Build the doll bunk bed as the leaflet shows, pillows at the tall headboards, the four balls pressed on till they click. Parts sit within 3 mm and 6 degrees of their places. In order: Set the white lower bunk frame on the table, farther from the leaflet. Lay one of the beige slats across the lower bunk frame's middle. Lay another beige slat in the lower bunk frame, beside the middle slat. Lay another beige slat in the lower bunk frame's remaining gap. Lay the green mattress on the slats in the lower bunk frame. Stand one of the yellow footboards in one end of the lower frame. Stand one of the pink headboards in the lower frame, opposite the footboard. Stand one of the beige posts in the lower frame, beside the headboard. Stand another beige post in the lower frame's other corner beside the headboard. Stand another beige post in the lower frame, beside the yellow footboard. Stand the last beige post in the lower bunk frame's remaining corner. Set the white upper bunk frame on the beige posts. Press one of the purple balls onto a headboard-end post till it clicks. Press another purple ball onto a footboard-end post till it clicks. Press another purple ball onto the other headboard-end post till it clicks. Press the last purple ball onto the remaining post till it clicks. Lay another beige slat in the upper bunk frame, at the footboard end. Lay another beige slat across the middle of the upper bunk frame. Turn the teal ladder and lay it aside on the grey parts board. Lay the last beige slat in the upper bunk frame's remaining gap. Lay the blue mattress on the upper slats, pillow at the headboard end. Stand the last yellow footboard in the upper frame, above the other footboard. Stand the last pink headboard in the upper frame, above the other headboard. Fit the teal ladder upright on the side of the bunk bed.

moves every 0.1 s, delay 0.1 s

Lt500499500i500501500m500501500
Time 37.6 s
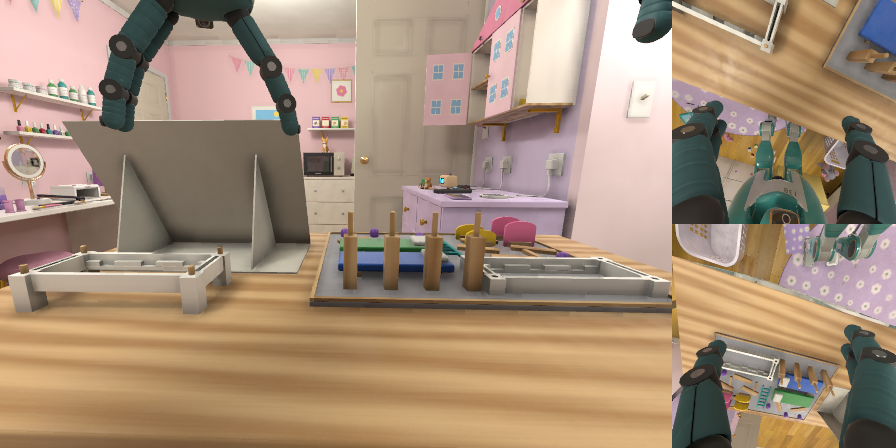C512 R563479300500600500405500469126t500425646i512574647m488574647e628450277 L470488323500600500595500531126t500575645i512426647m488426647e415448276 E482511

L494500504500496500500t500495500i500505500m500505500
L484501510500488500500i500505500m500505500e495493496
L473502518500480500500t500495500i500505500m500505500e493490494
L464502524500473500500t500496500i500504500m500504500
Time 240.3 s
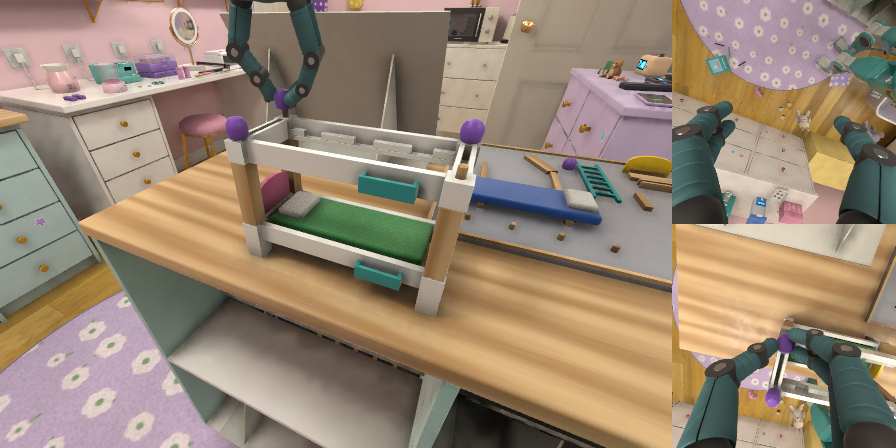C536 R485519347500598518599503484011t500486645i512513646m488515646e559464337 L398490192500600500600500493113t500566645i512436647m488436647e417438121 E454535

R500507500
R500504500
R500502500
R500503500
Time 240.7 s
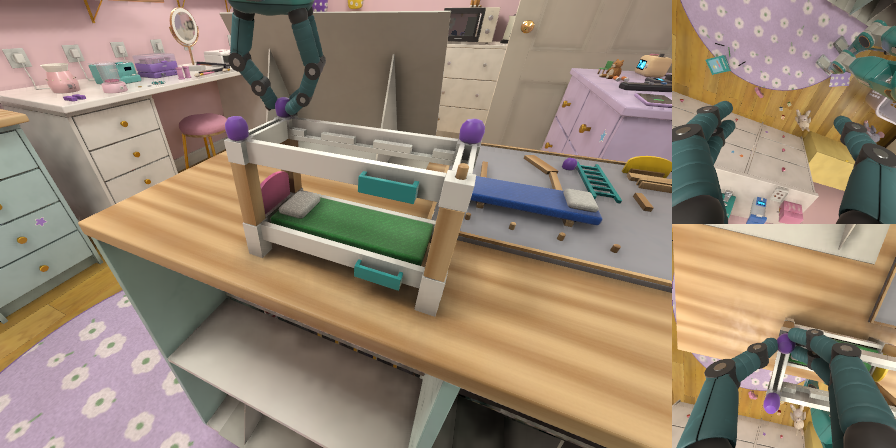C536 R485521347499598518599504484011t500486645i512513646m488515646e560465338 L398490192500600500600500493113t500566645i512436647m488436647e417438121 E454535

hold
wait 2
R500499500
R500497500
hold
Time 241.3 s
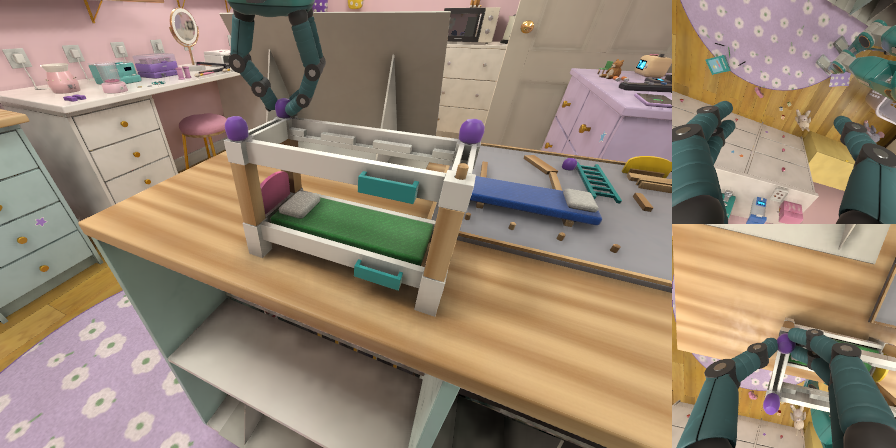C536 R485522347499598518599503484011t500485645i512513646m488515646e560465338 L398490192500600500600500493113t500566645i512436647m488436647e417438121 E454535

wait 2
R500499500
Rt500509496i500494498m500493497
R500500500t500503499i500498499m500498499
R500501500t500499500i500501500m500501500
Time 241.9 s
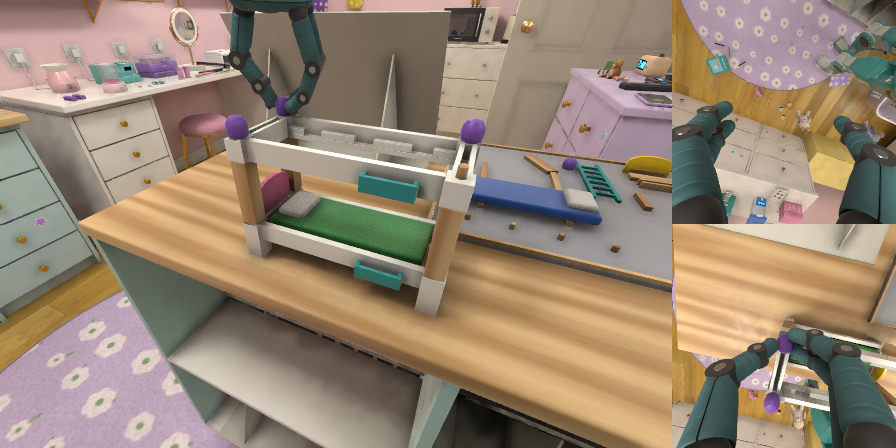C536 R485521347499598518599503484011t500485645i512513646m488515646e560465338 L398489192500600500600500493113t500566645i512436647m488436647e417438121 E454535

R500502500t500498500i500502500m500502500
Rt500496500i500503500m500503500
Rt500496500i500504500m500504500
Rt500495500i500507500m500505500
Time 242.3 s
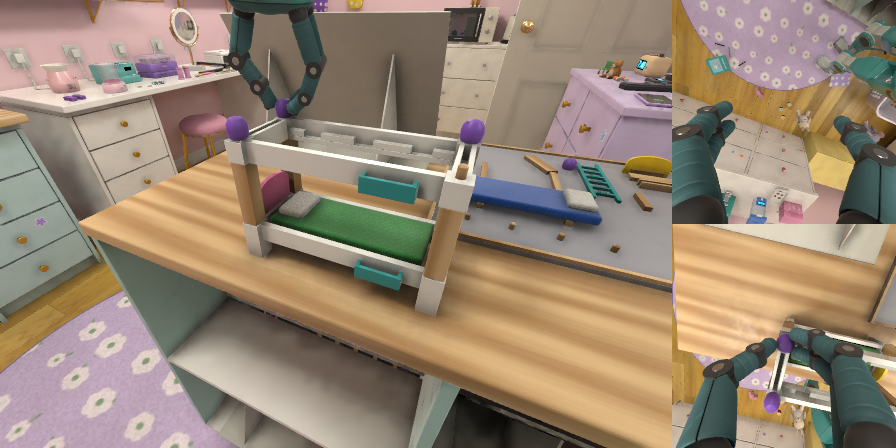C536 R485521347499598518599504484016t500483645i512515646m488517646e560465338 L398490192500600500600500493113t500566645i512436647m488436647e417438121 E454535

Rt500496500i500505500m500503500
hold
R500498500
R500486500
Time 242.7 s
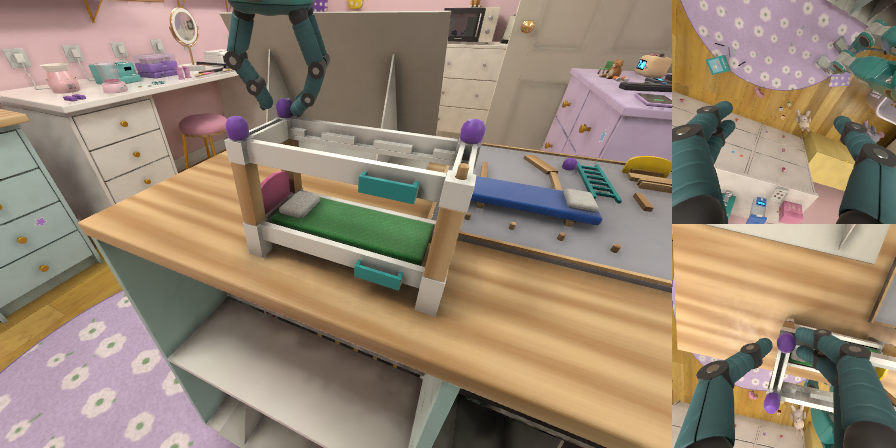C536 R485521347499598518599504484026t500478645i512521646m488521646e560465338 L398490192500600500600500493113t500566645i512436647m488436647e417438121 E454535

R500474500
R500469500
R501472500
R500483500
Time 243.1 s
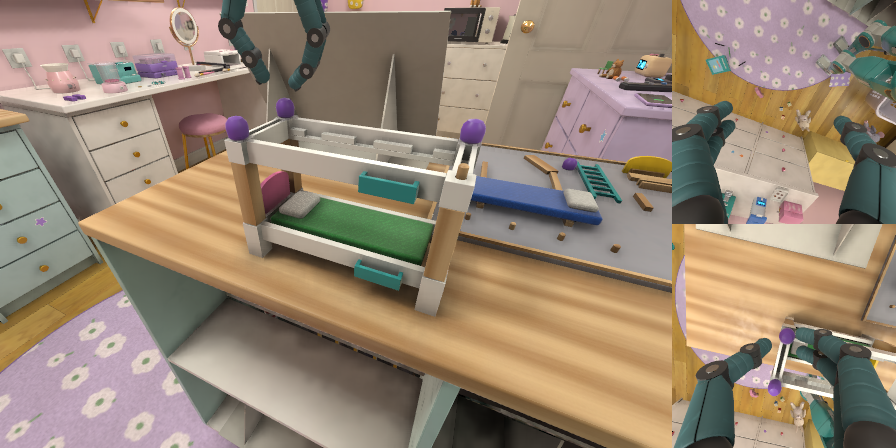C536 R485512347499598518599504484026t500478645i512521646m488521646e560461337 L398489192500600500600500493113t500566645i512436647m488436647e417438121 E454535

R500494500
R500500500
hold
B499500500
B491497500
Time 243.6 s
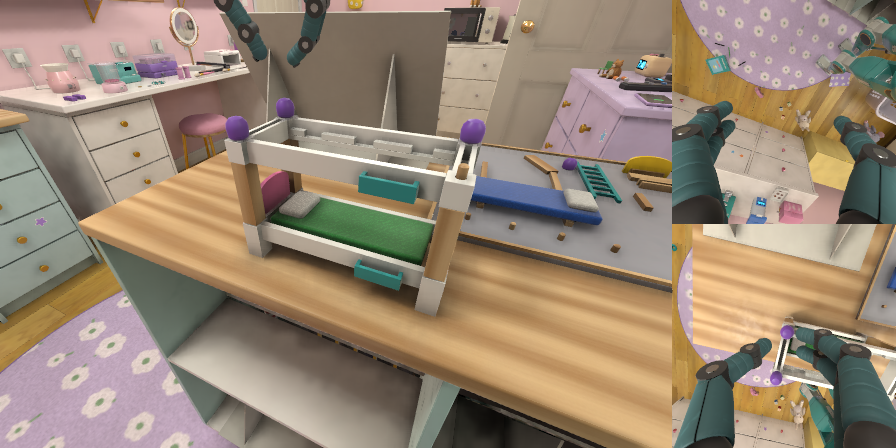C536 R485508347499598518599504484026t500478645i512521646m488521646e559459337 L398490192500600500600500493113t500566645i512436647m488436647e417438121 E454535

B477492500
B463487501
B453484501
B451484501
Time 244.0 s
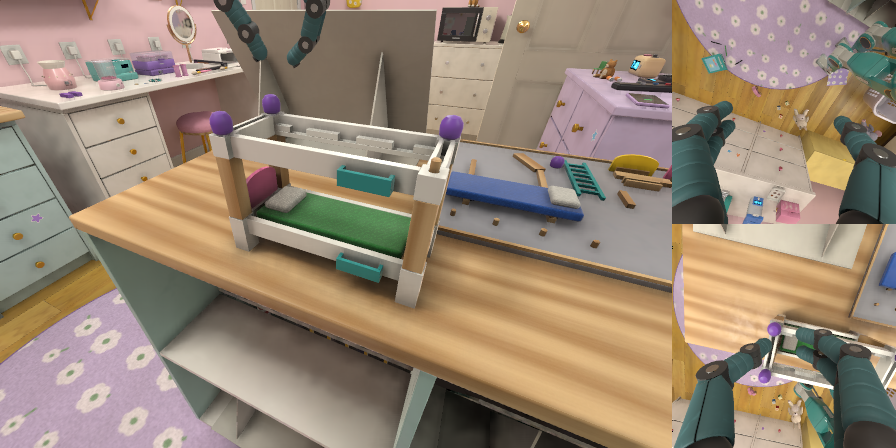C536 R485508347500598517599503484026t500478645i512521646m488521646e560459337 L398490193501600500600499493113t500566645i512436647m488436647e418438120 E454535

B456486501
B467489501
B483494501
hold
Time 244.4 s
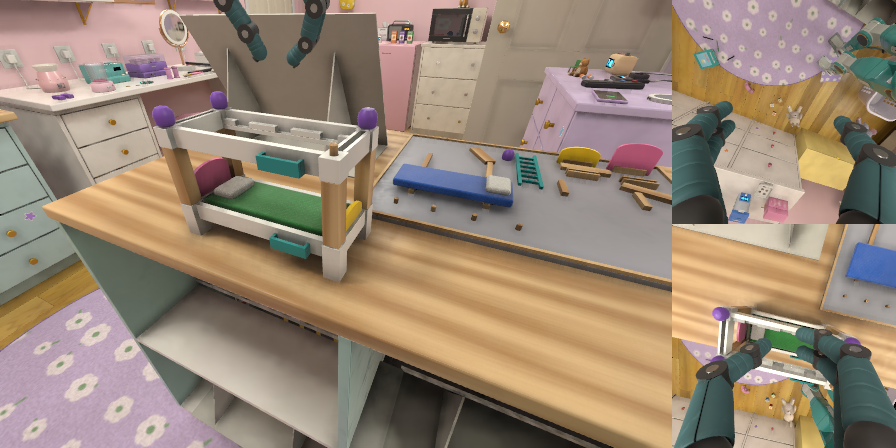C536 R485508347499598518599504484026t500478645i512521646m488521646e558459338 L398489192500600500600500493113t500566645i512436647m488436647e417439121 E454535

hold
R497501501500500499500
hold
hold
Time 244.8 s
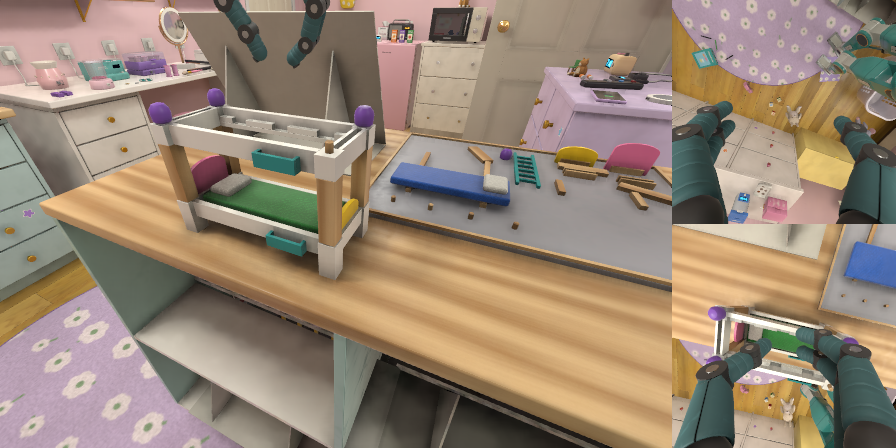C536 R485508347500598518599503484026t500478645i512521646m488521646e560459337 L398490192500600500600500493113t500566645i512436647m488436647e418438120 E454535

hold
hold
hold
hold
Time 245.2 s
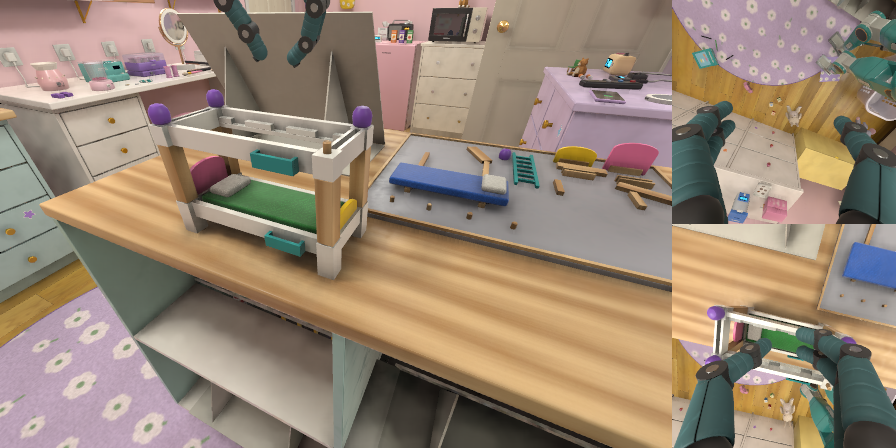C536 R485508347500598518599503484026t500478645i512521646m488521646e559459337 L398490192500600500600500493113t500566645i512436647m488436647e417438121 E454535

R502500501t500499500i500502500m500501500
R510500505500499500500
R520500510499497500500
R535500517498495500500
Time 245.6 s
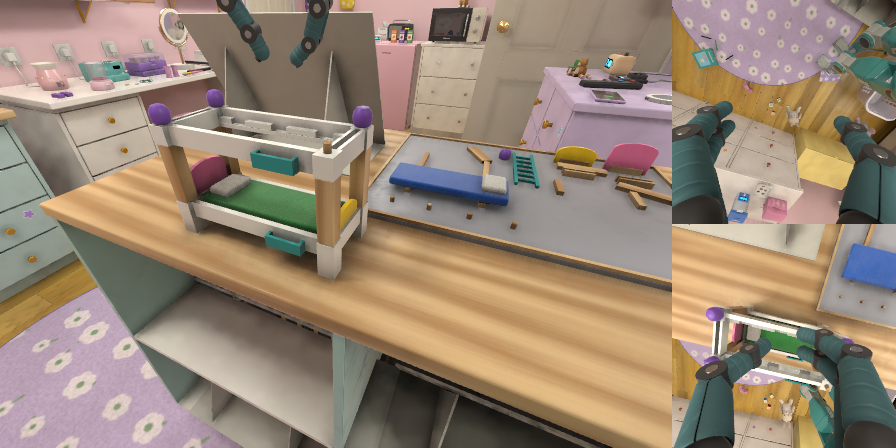C536 R487508348500598518599503484028t500477645i512522646m488522646e561459337 L398490192500600500600500493113t500566645i512436647m488436647e417438121 E454535

R546500523498494500500
R553500527498494500500
R554500527497493499500
R554500527497493499500
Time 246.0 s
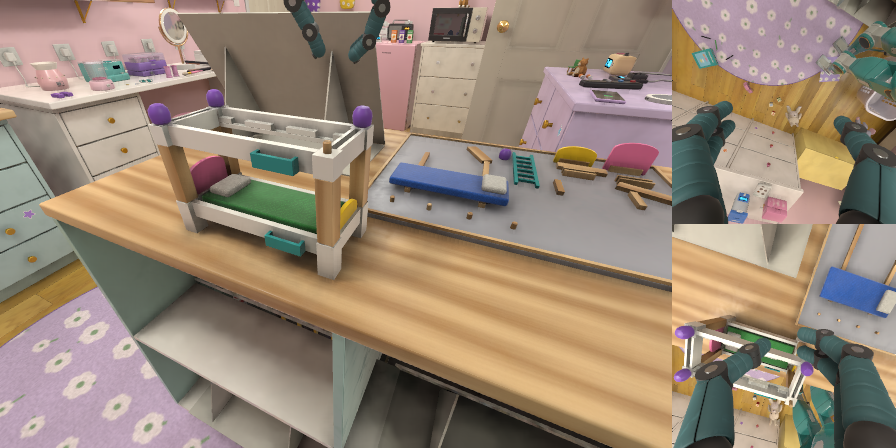C536 R505508357499599515600503492029t500477645i512523646m488522646e579456334 L398489192500600500600500493113t500566645i512436647m488436647e417438121 E454535

R553500527498493499500
R554501527498493499500
R554501527498493500500
R554502528498493500500
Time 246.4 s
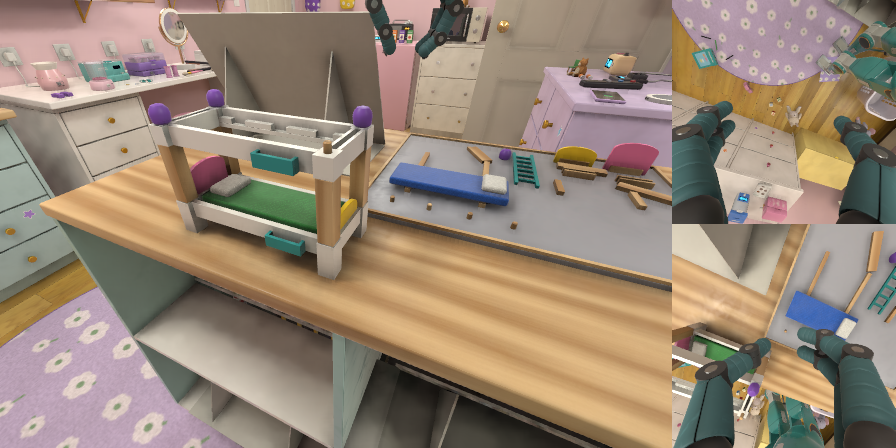C536 R529508369499599511600501503029t500477645i512523646m488522646e595451326 L398490192500600500600500493113t500566645i512436647m488436647e417438121 E454535

R554504528498493499500
R553507528498493499500
R553509528498493498500
R553513527499492498500
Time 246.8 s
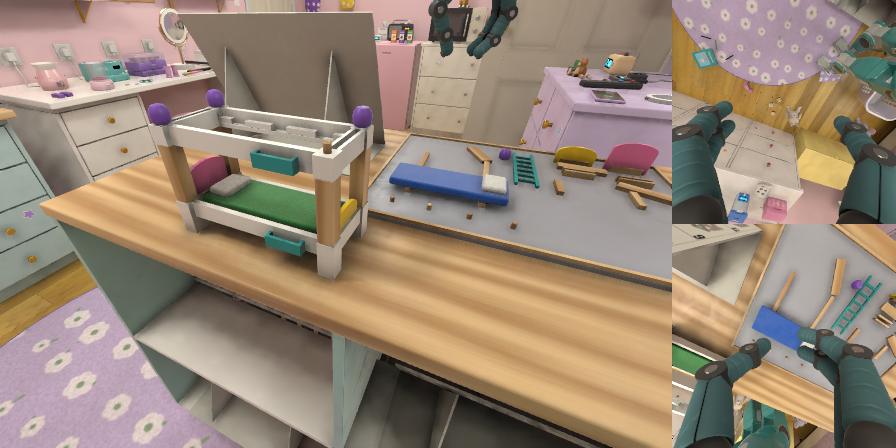C536 R552510380498600507599501513029t500477645i512523646m488522646e603447320 L398490192500600500600500493113t500566645i512436647m488436647e417438121 E454535

R552518526499493499500
R550524526499493499500
R546530525499493499500
R541538522499494498500
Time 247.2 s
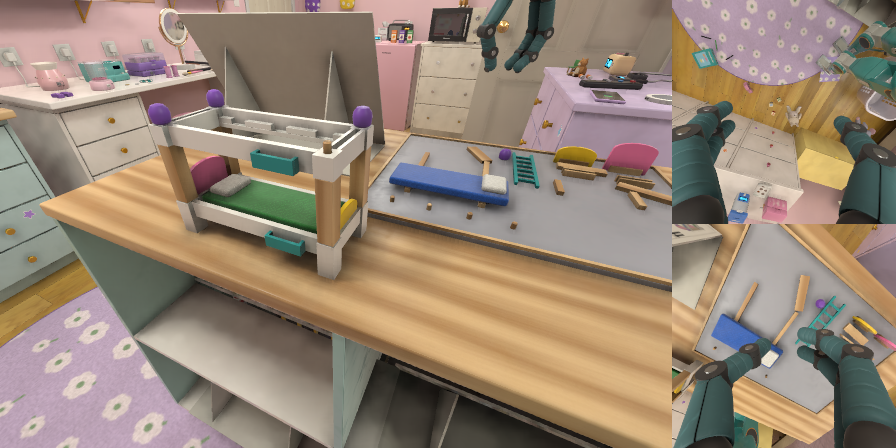C536 R573516390499600504597500522029t500477645i512523646m488522646e603449321 L398490192500600500600500493113t500566645i512436647m488436647e417438121 E454535

R535545519499495498500e487525513
R526551514499496498500
R516551510500497499500
R509545505500498499500
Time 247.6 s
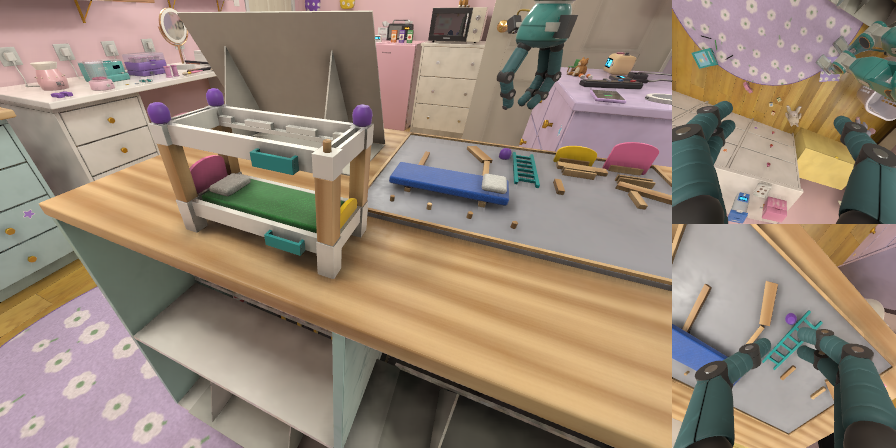C536 R591536399501600501595499531029t500477645i512523646m488522646e598460326 L398489192500600500600500493113t500566645i512436647m488436647e417438121 E454535

R504534502
R501518501501499500500
R500506501
R500500500
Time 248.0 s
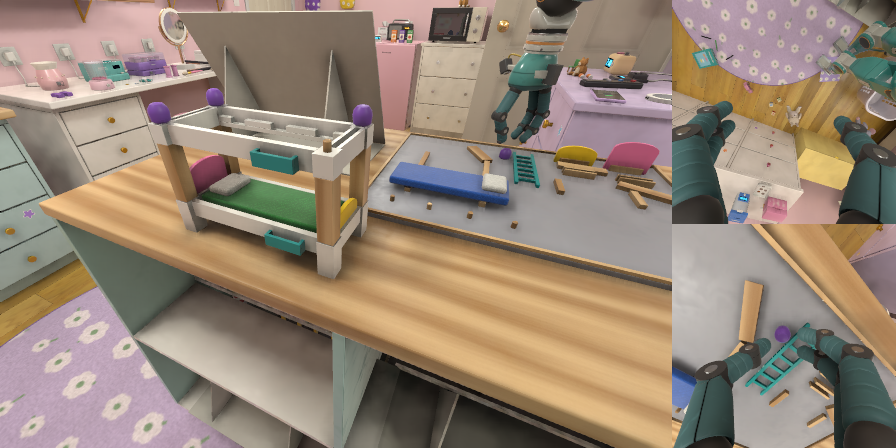C536 R593550400501600501594498534029t500477645i512523646m488522646e594470329 L398489192500600500600500493113t500566645i512436647m488436647e417438121 E454535

hold
R500501499
R501507497499499499500
R502514495
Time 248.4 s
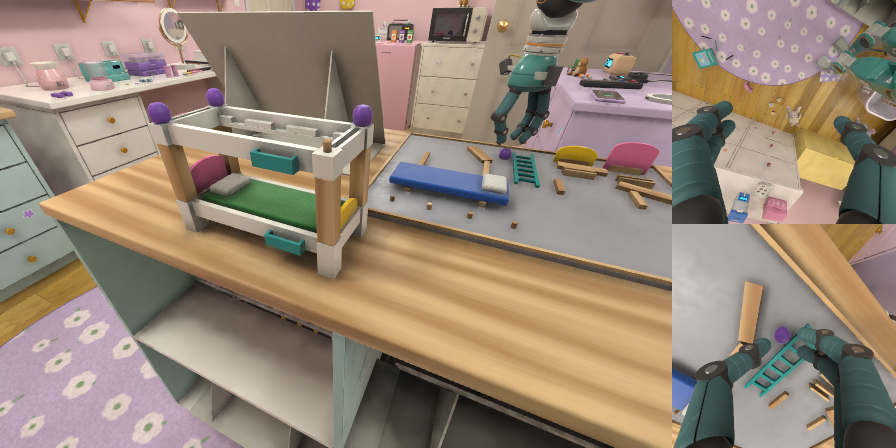C536 R593551400501600501594498534029t500477645i512523646m488522646e595469329 L398489192500600500600500493113t500566645i512436647m488436647e417438121 E454535

R502517496
R500515498
R500509500
hold
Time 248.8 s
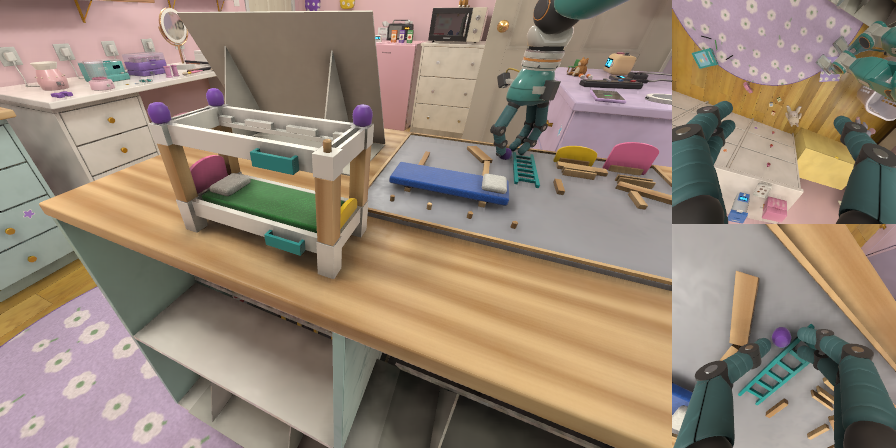C536 R594557399502600500594498535029t500477645i512523646m488522646e594472329 L398489192500600500600500493113t500566645i512436647m488436647e417438121 E454535

R500500500
hold
Rt500504500i500497500m500497500
Rt500505500i500496500m500496500
hold
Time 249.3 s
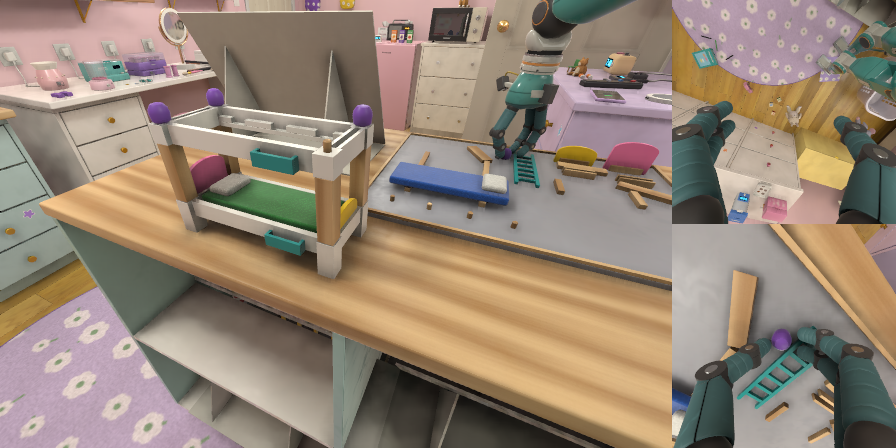C536 R594558399502600500594498535028t500478645i512522646m488522646e594473329 L398489192500600500600500493113t500566645i512436647m488436647e417438121 E454535

Rt500505500i500496500m500496500
Rt500505500i500496500m500496500
Rt500505500i500496500m500496500
Rt500499500i500501500m500496500
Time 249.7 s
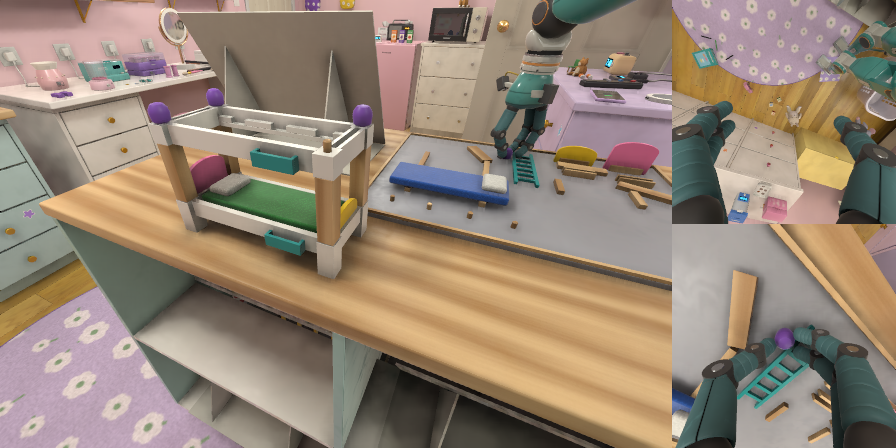C536 R594558399502600500594498535017t500483646i512518646m488517646e594473329 L398489192500600500600500493113t500566645i512436647m488436647e417438121 E454535

Rm500496500
Rt500504499i500498500m500499500
Rt500510497i500494499m500497499
Rt500514495i500490497m500494497
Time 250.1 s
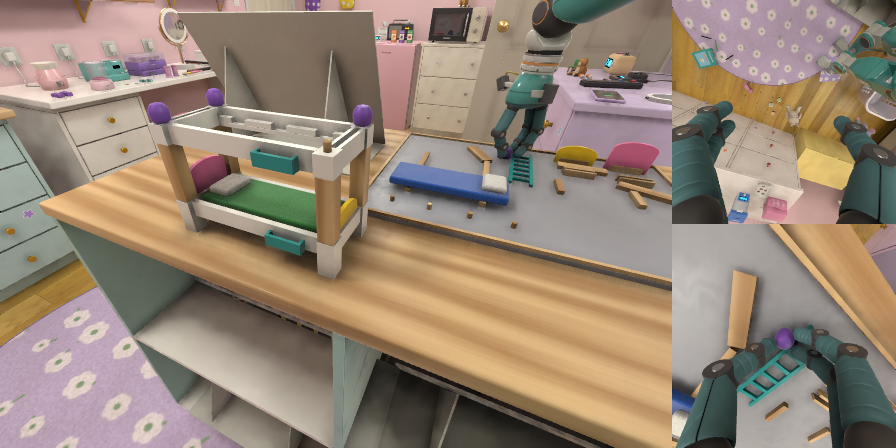C536 R594558399502600500594498535016t500483646i512518646m488514647e594473329 L398489192500600500600500493113t500566645i512436647m488436647e417438121 E454535

Rt500513494i500489496m500492496
Rt500510496m500493497
Rt500507497i500491497m500494498
R500501500
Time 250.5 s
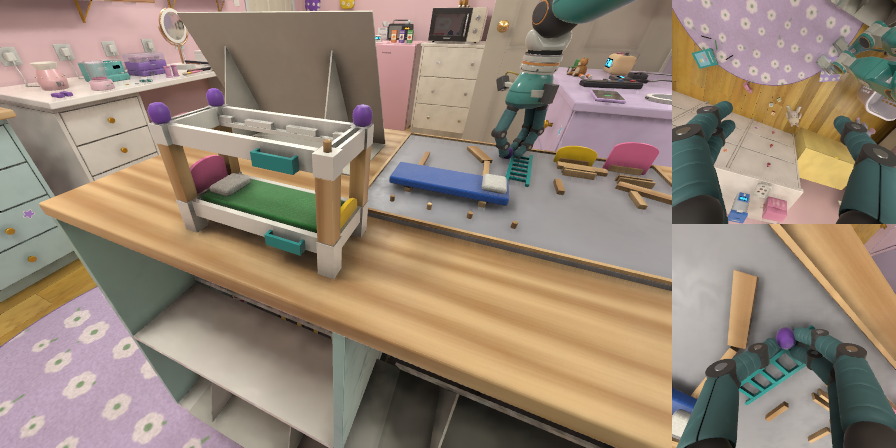C536 R594558399502600500594498535013t500487645i512518647m488514646e594473329 L398489192500600500600500493113t500566645i512436647m488436647e417438121 E454535

hold
Rt500508497m500495498
hold
hold
R499489500
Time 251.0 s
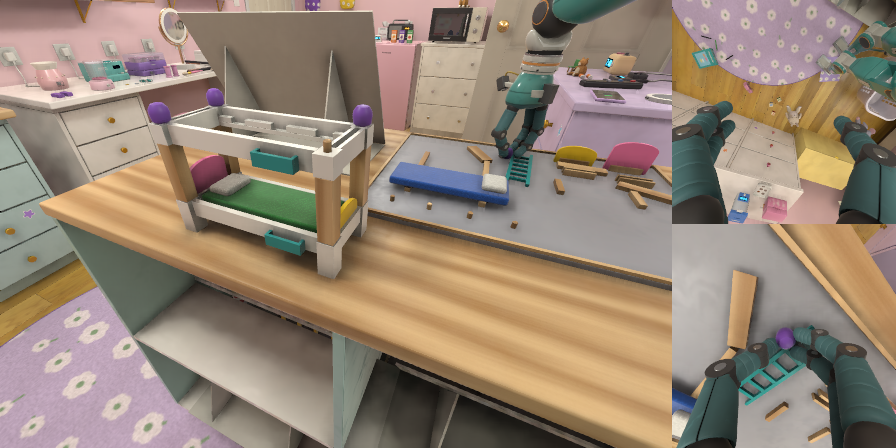C536 R594558399502600500594498535013t500486645i512518647m488514646e594473329 L398489192500600500600500493113t500566645i512436647m488436647e417438121 E454535

R498475499m500494498
R496457496m500496498
R491447490
R483444483i500490496m500499499
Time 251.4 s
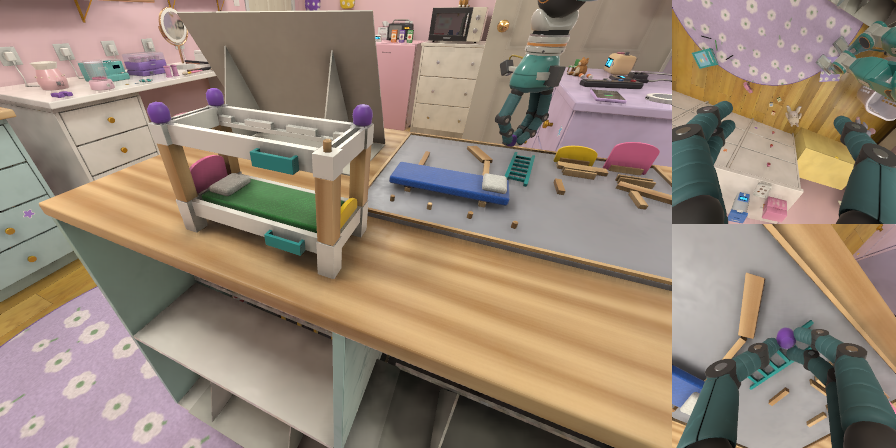C536 R593551398502600501594498535011t500486645i512518647m488510645e597466327 L398489192500600500600500493113t500566645i512436647m488436647e417438121 E454535

R476449476t500509497i500489497m500498500
R471457473499500500500t500510496i500488496m500497499
R471466473i500487496
R482482483t500511496i500485495m500497499
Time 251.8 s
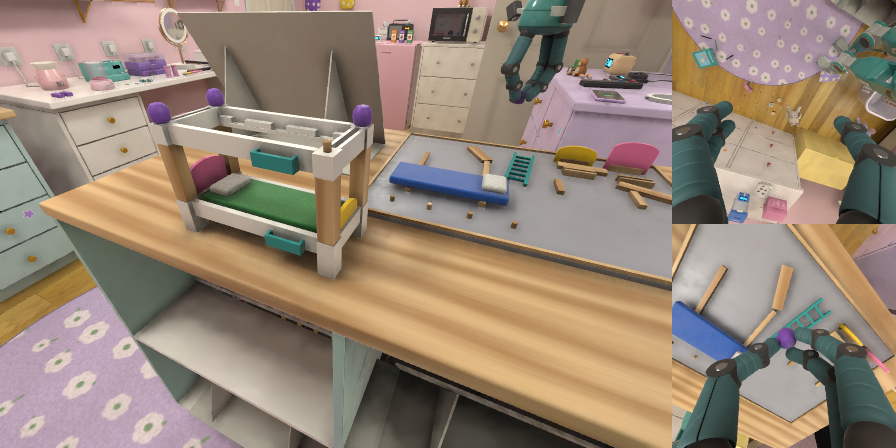C536 R583526389503600501594497535010t500487645i512519647m488509644e605449320 L398489192500600500600500493113t500566645i512436647m488436647e417438121 E454535

R494494494
hold
R500501501
hold
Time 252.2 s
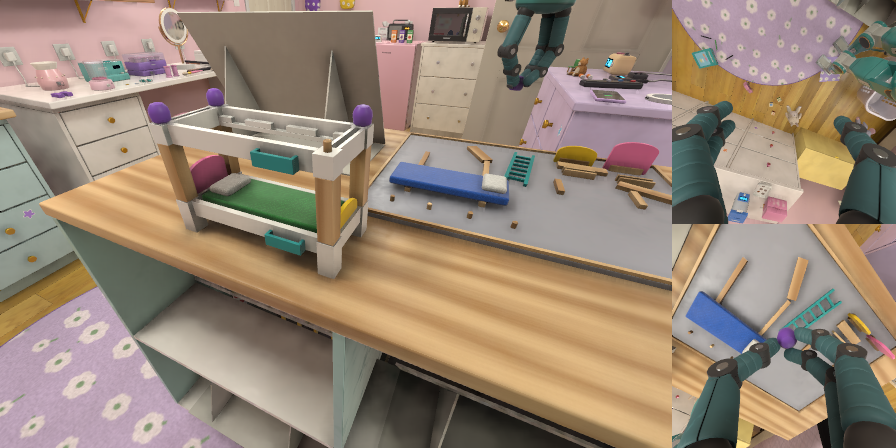C536 R579521385502600501594497535008t500488645i512519647m488507643e606445317 L398489192500600500600500493113t500566645i512436647m488436647e417438121 E454535

hold
R497490497
R492480492
R480476481
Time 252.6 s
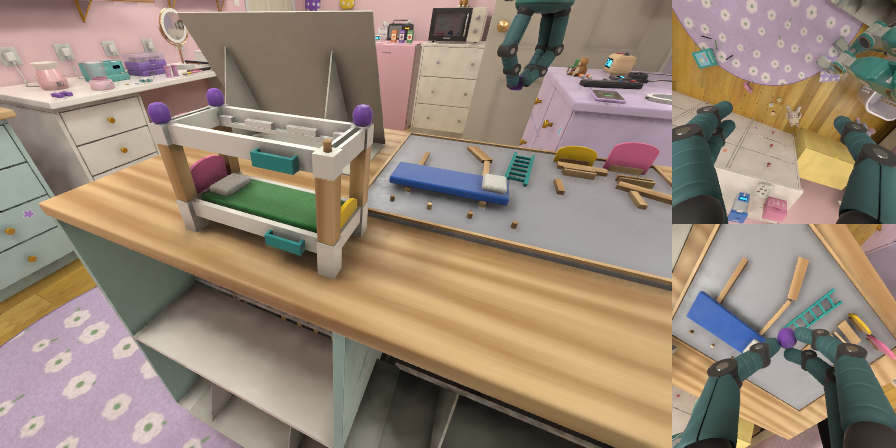C536 R578520385502600500594498535008t500488645i512519647m488507643e606445317 L398489192500600500600500493113t500566645i512436647m488436647e417438121 E454535

R468481469500499499500
R460489462
R457496460
R456499460499500499500
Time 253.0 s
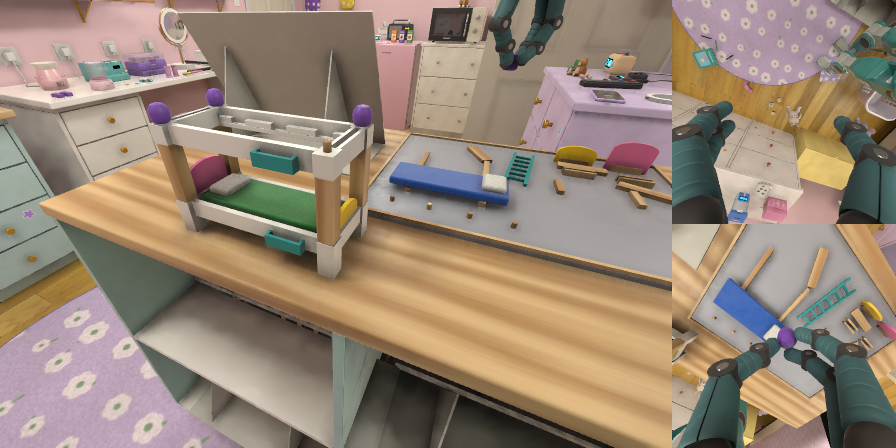C536 R566512373503600501593496535008t500488645i512519647m488507643e608440314 L398489192500600500600500493113t500566645i512436647m488436647e417438121 E454535

R456500459
R456501458500500499500
R457500459t500510496i500484494m500500501
R457500459
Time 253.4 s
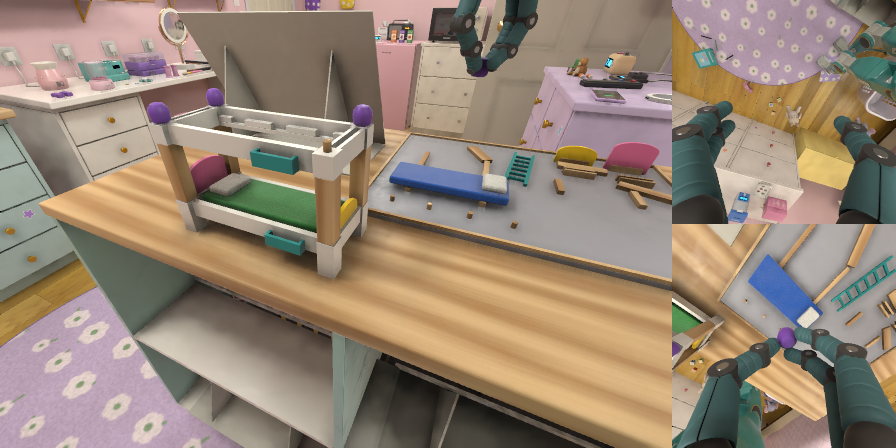C536 R546512356505600502593495535008t500488645i512519647m488507643e606441315 L398489192500600500600500493113t500566645i512436647m488436647e417438121 E454535

R457500460e479517521
R456500460500500499500e472518524
R456500460e465522526
R457501459500500499500e458525526
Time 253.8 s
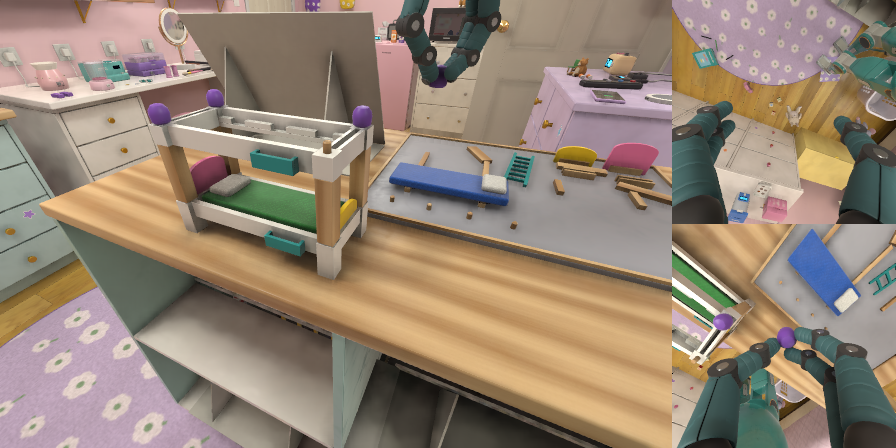C536 R527512338505600503593494535008t500488645i512519647m488507644e598449324 L398489192500600500600500493113t500566645i512436647m488436647e417439121 E454535

R457501460500500499500e452523524
R458500462e447519520
R461503463500500499500m500499499e448517516
R473508474
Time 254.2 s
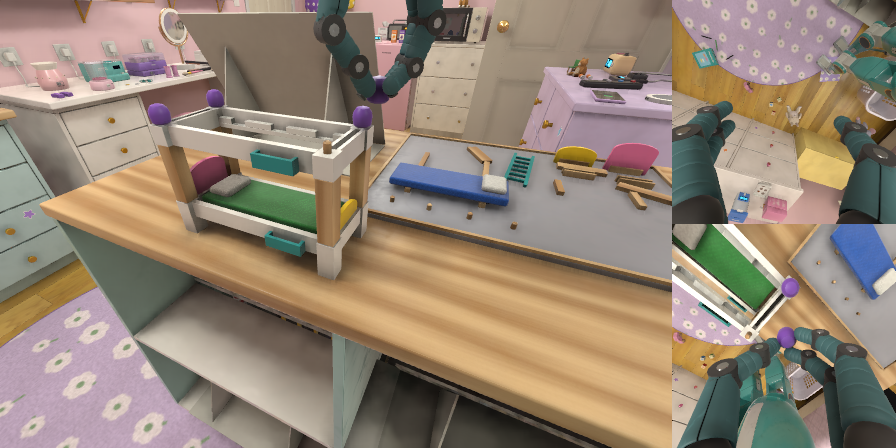C536 R508512321506600503593493535008t500488645i512519647m488507644e577458335 L398489192500600500600500493113t500566645i512436647m488436647e417438121 E454535

R484511486
R494510494
hold
hold
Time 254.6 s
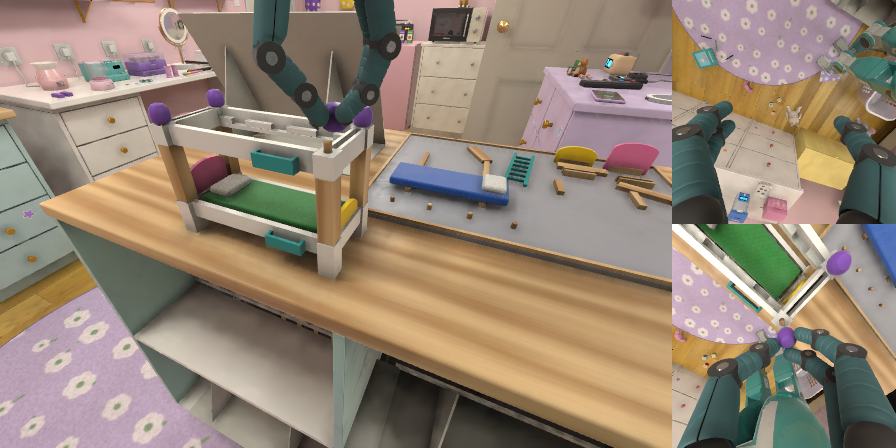C536 R500515313507600504593492535008t500488645i512519647m488506644e566463337 L398489192500600500600500493113t500566645i512436647m488436647e417438121 E454535

hold
R497503504500500501500
R495505508500500502500
R497504506
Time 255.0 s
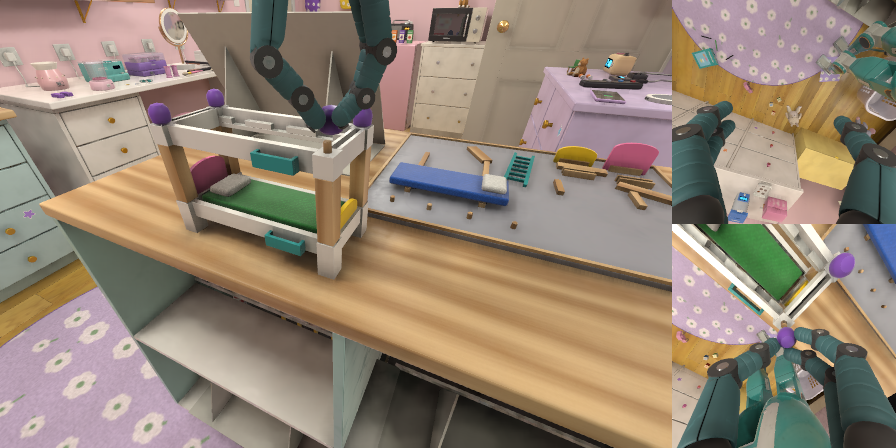C536 R499517314506600503593493535008t500488645i512519647m488506644e566463337 L398489192500600500600500493113t500566645i512436647m488436647e417438121 E454535

R499501502
hold
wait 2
R500502500
R500504500
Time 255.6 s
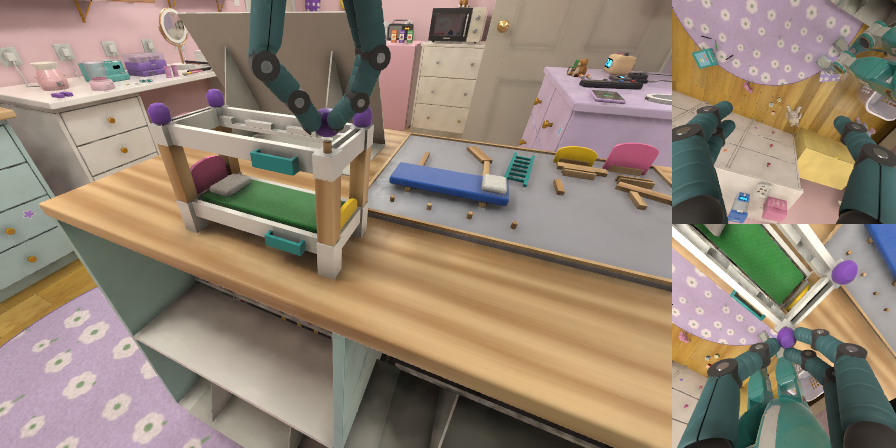C536 R498517315505600503593494535008t500488645i512519647m488506644e566464337 L398489192500600500600500493113t500566645i512436647m488436647e417438121 E454535

R500505500
R500506500
R500506500
R500506500
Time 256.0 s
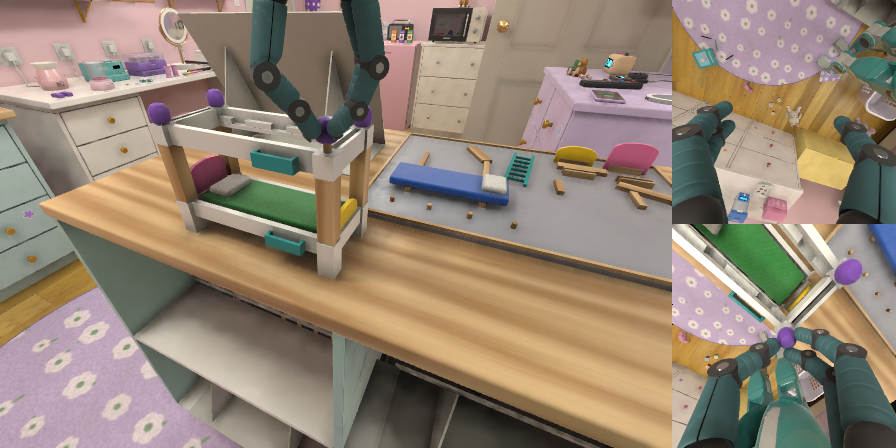C536 R498519315505600503593494535008t500488645i512519647m488506644e566465337 L398489192500600500600500493113t500566645i512436647m488436647e417438121 E454535

R500506500
R500505500
R500503500t500509497i500483494
hold
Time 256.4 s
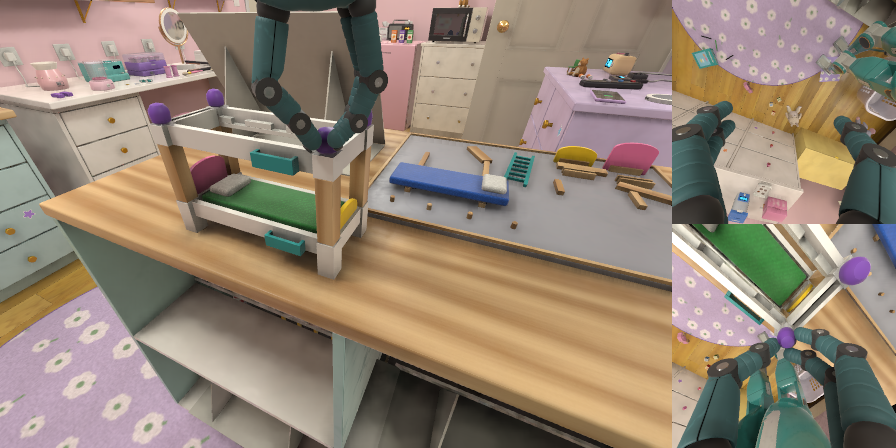C536 R498521315505600504593494535008t500488645i512519647m488506644e566466337 L398489192500600500600500493113t500566645i512436647m488436647e417438121 E454535

R500502500
hold
hold
R500500500
R500498500
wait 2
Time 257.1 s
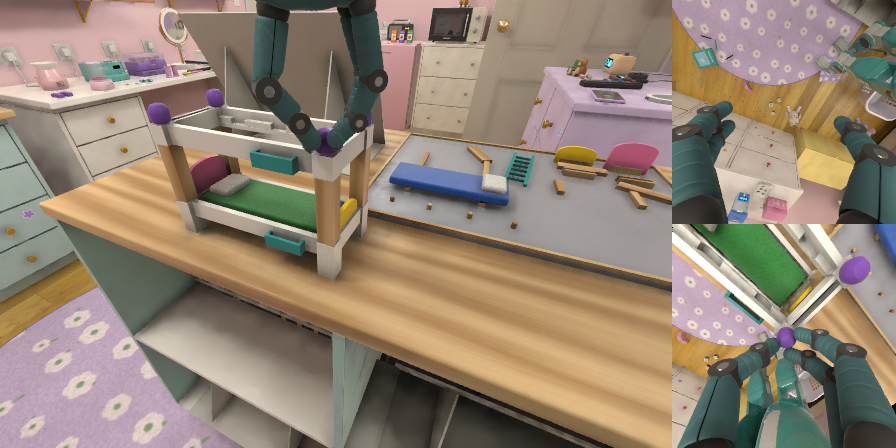C536 R498521315505600503593494535008t500487646i512518647m488506643e566466337 L398490192500600500600500493113t500566645i512436647m488436647e417438121 E454535

hold
hold
hold
R500499500
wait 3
R500501500t500505498i500492497
Rt500501500i500499500
R500501500t500498500i500501500m500502500
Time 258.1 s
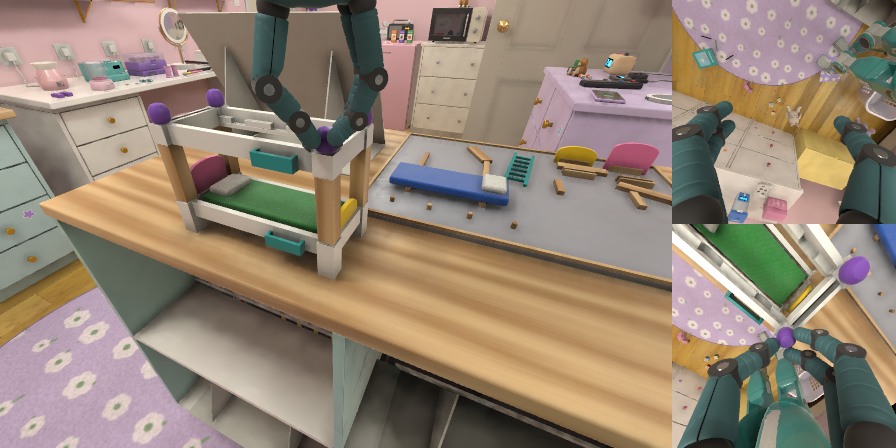C536 R498521315505600503593494535008t500487646i512518647m488506643e566466337 L398489192500600500600500493113t500566645i512436647m488436647e417438121 E454535

Rt500497500i500502500m500503500
Rt500496499i500503499m500505500
Rt500492499i500506499m500509501
Rt500493500m500510502
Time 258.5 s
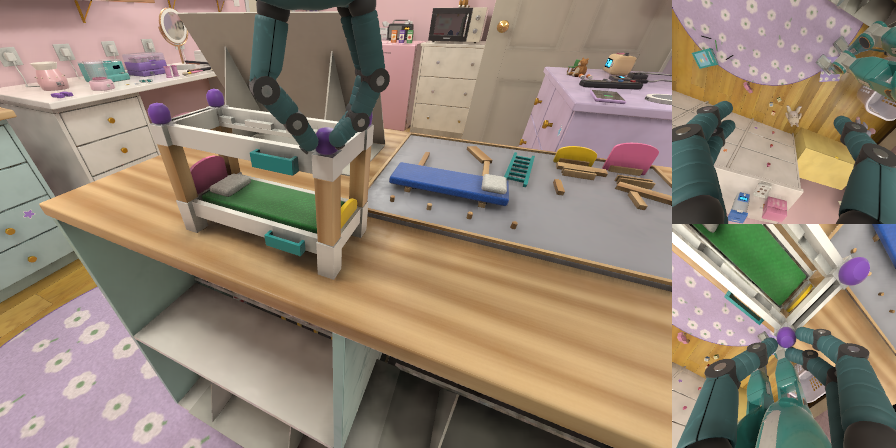C536 R498521315505600503593494535014t500484646i512521647m488509643e566466337 L398489192500600500600500493113t500566645i512436647m488436647e417438121 E454535

Ri500502500m500509502
R500499500t500503500i500497500m500502502
R501490500500501500500i500496500
R504480501500503500500i500495500
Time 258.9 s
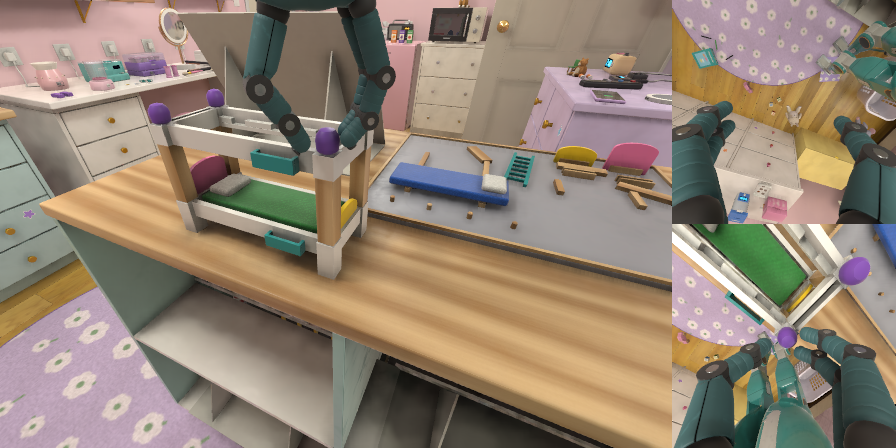C536 R498521315505600503593494535026t500478646i512524646m488519646e566466337 L398489192500600500600500493113t500566645i512436647m488436647e417438121 E454535

R521481506500512501500i500496500
R539489512500522501500i500499500m500501500
R550495516499528500500t500504499i500498499m500498499
R552499516499530501500t500500501i500498500m500500501
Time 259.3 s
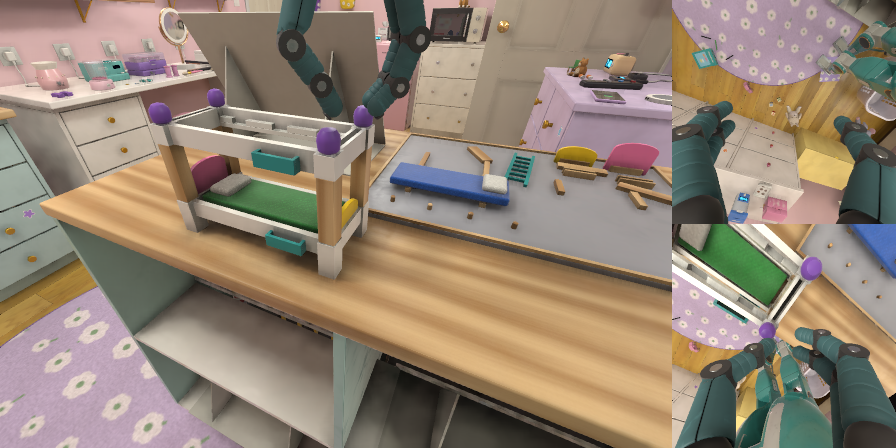C536 R507514318504600503598495518020t500482645i512520646m488517646e577460335 L398489192500600500600500493113t500566645i512436647m488436647e418438121 E454535

R552500516500530501500t500502499i500498500m500498500
R552500516500530500500t500498501m500501501
R552500517500530500500t500499500
R552500517500530501500m500501500
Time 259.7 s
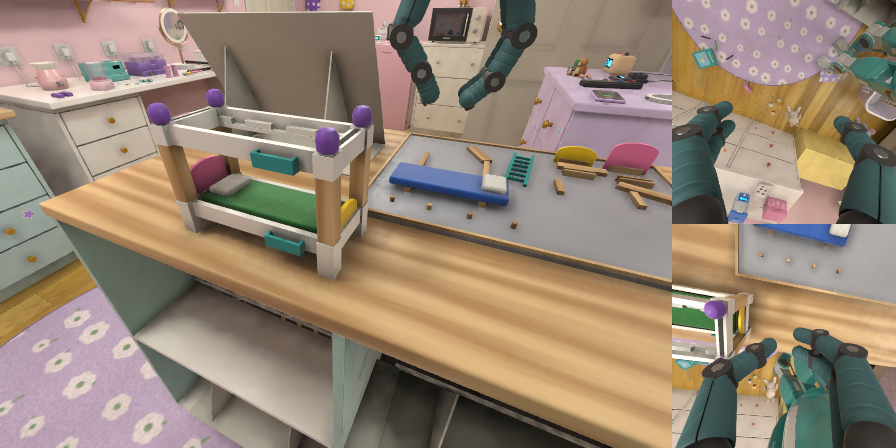C536 R530514325504600501596496474017t500483645i512518646m488516647e602446321 L398489192500600500600500493113t500566645i512436647m488436647e417438121 E454535

R552500517500530501500e527463452
R552500517500530501500e520470456
R552500517500530501500
R552500517500529500500
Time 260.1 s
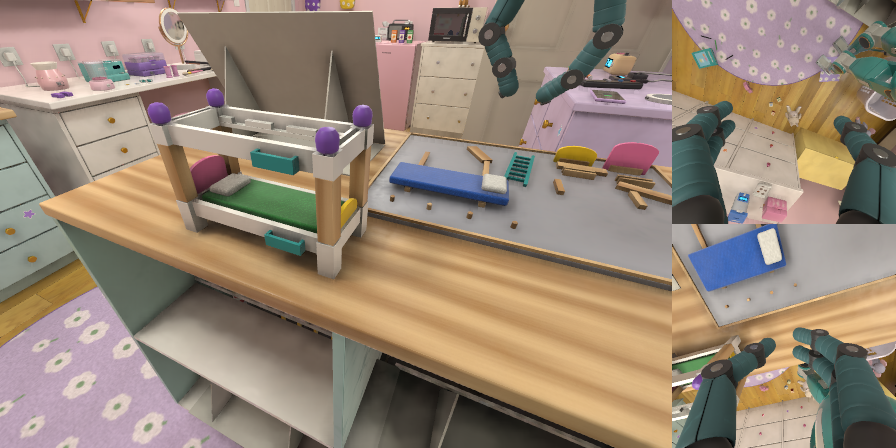C536 R553514332503600499575498434018t500482645i512518646m488517647e614430300 L398489192500600500600500493113t500566645i512436647m488436647e417438121 E454535

R552501517500529500500
R552500517501530500500
R553501517501530500500
R552502517501530500500e503496487
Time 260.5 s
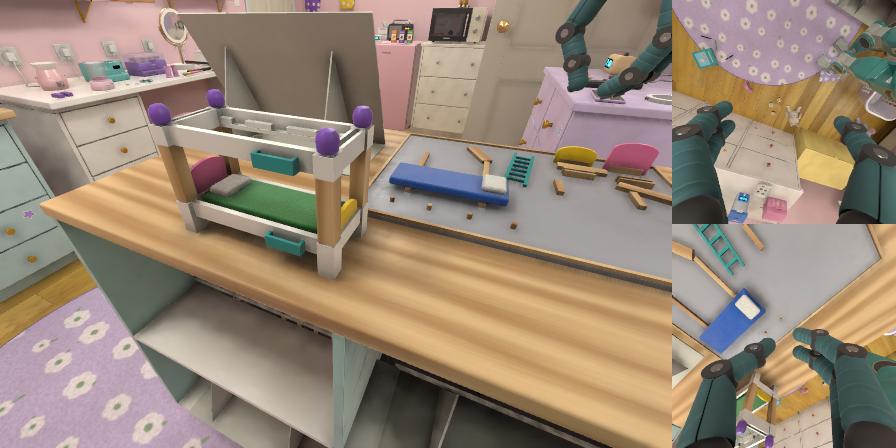C536 R576514339501600499539498408019t500482645i512518646m488517647e617422287 L398490192500600500600500493113t500566645i512436647m488436647e417438121 E454535

R552504517501530500500
R552506517501529500500
R552510517500529500500
R550514516500529500500
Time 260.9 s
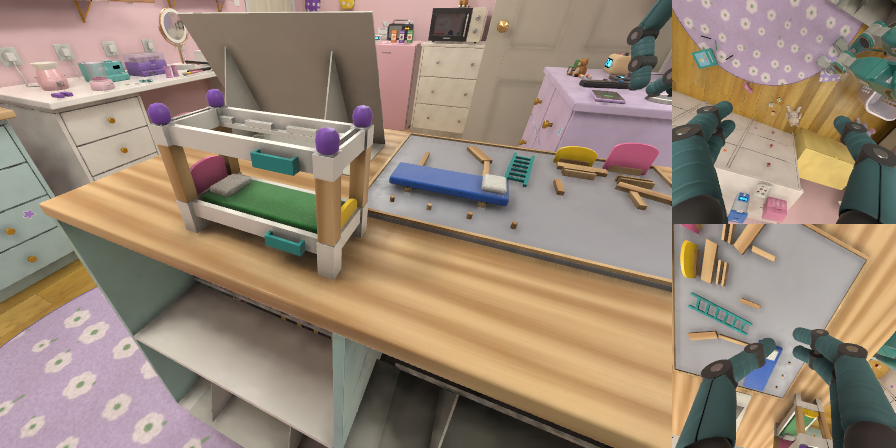C536 R599515346501600500495500400019t500482645i512518646m488517647e617420284 L398489192500600500600500493113t500566645i512436647m488436647e417438121 E454535

R549519516501528499500
R548523516501528499500
R544531515501526499500
R539538513501524499500
